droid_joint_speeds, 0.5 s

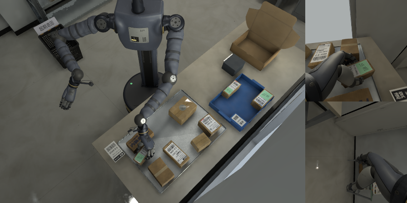R joints 31 73 -48 117 20 -72 34, 499 -454 124, 4 -59 -80, 100 8 0, 83, tips 15 -3 124, 21 95 126, 4 96 125, -12 96 122, -28 97 106. L joints 61 0 -58 39 4 -57 114, 792 80 74, 46 -31 -83, -56 -83 0, 50, tips 15 -14 124, 21 -80 125, 4 -79 126, -13 -78 121, -27 -83 109. Torso joints 704. Base. Camera 1144 240 1426, -47 -9 -88, -10 99 -4

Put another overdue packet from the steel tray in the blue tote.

[0.00, 0.00, 0.00, 0.00, 0.00, 0.00, 0.00, 0.14, 0.000, 0.000, 0.000, 0.000, 0.000, 0.000, 0.000, 0.000, 0.000, 0.000, 0.000, 0.000, 0.000, 0.000, 0.000, 0.07, 0.25, 0.05, 0.52, 0.09, -0.52, 0.05, 0.63, 0.000, 0.000, 0.000, 0.000, 0.000, 0.000, 0.000, 0.000, 0.000, 0.000, 0.000, 0.000, 0.000, 0.000, 0.000, -0.001, 0.000, 0.000, 0.000]
